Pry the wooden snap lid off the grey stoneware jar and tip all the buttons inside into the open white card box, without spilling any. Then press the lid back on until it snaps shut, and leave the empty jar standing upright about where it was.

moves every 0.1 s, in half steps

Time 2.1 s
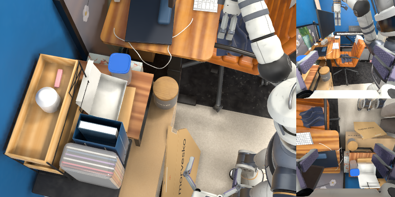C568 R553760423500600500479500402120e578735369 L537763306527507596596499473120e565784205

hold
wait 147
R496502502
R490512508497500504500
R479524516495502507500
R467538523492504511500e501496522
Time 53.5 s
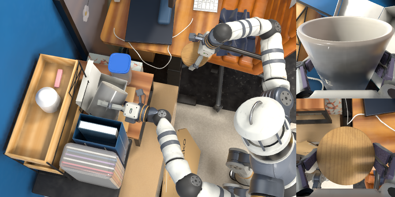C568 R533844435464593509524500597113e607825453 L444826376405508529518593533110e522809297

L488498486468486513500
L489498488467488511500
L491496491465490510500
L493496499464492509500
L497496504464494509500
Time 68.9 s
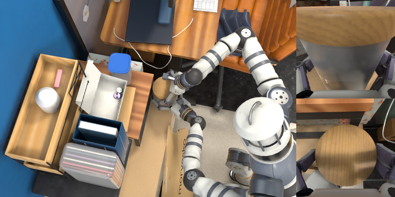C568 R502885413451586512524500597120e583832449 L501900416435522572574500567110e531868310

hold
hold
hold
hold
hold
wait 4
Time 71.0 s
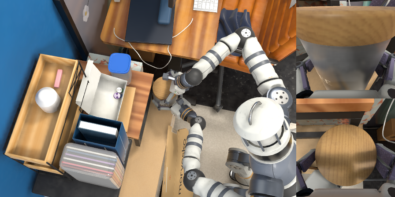C568 R502885413451586512524500597120e583832449 L501900416435522572574500567110e531868310

hold
hold
hold
hold
hold
hold
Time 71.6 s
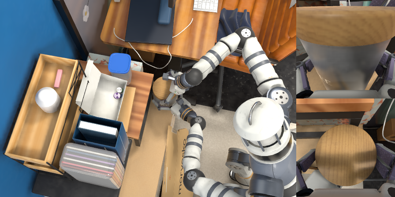C568 R502885413451586512524500597120e583832449 L501900416435522572574500567110e531868310

hold
R500484500 L500502500500500500510
R500466500
R501448502
R506440506
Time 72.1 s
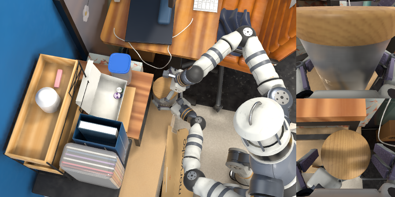C568 R503877414451586512524500597120e584830449 L501900416435523572574500567113e531868310

R523434517
R541432530
R554432541
R559434545 L504498498
R563434548 L511494487
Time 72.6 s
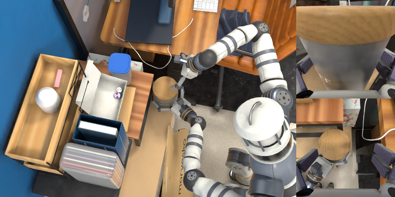C568 R515859423450586512523500597120e596826452 L502900415435522572574500567120e531868310

R563434548 L522488474
R565434547 L529474466496500497500
R565434547 L533456464493500495500
R562438546 L524428473490500490500
R555444542 L515406482485498485500
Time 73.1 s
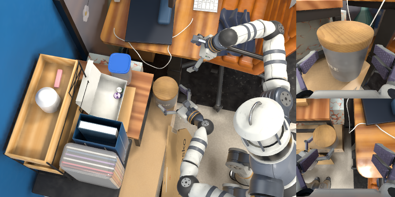C568 R532842434450586512523500597120e611828453 L509888407437530571575499567120e525863303

R541458532 L510400490482498485500e473414506
R528472521 L509406491482500485500e481414511
R515486510 L508428493484500488500e489438506
L506450494488500491500
L504474498
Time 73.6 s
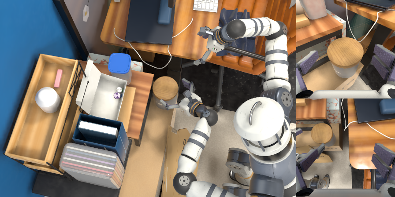C568 R537836438451586512523500597120e614828453 L511870405440545567575500567120e520846304

R498500501
hold
hold
hold
hold
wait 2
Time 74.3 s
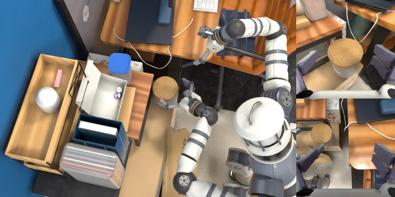C568 R537836438451586512524500597120e614828453 L511869405441546566574500567120e520845304

hold
hold
hold
hold
hold
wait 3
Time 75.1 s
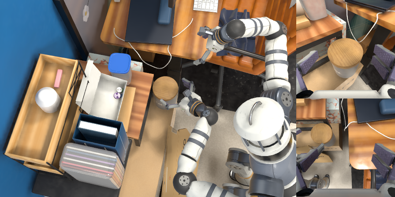C568 R537836438451586512524500597120e614828453 L511869405441546566574500567120e520845304

hold
hold
hold
hold
hold
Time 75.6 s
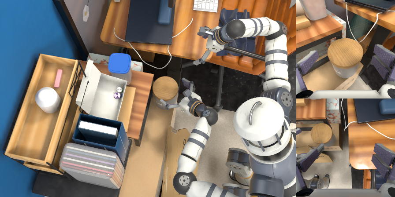C568 R537836438451586512524500597120e614828453 L511869405441546566574500567120e520845304

done
